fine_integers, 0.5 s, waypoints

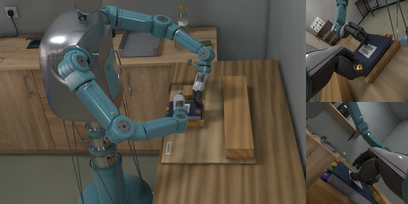R 421 -5 941, 0 71 -70, 0 70 71, 20, tips 15 30 123, 24 64 126, 6 65 125. L 510 40 933, 0 -1 -100, 24 97 -1, 14, tips 15 -31 124, 24 -61 125, 7 -59 125. Base. Camera 599 -1634 2138, -15 80 -58, 99 11 -10
42123,-480,94051,68,-28939,-12157,2009,1533,2966,12328,2421,6438,12565,617,6512,12530,50976,3996,93290,3857,31174,-100,1366,1476,-3102,12403,2357,-6084,12471,653,-5852,12453,0,0,0

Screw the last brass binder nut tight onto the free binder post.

42081,-689,93337,28,-29000,-12019,4156,1421,766,12593,2412,6488,12507,619,6506,12533,51089,4027,93209,-359,31424,24,1583,1473,-3000,12404,2356,-6202,12480,650,-6004,12507,-4,-22,-1
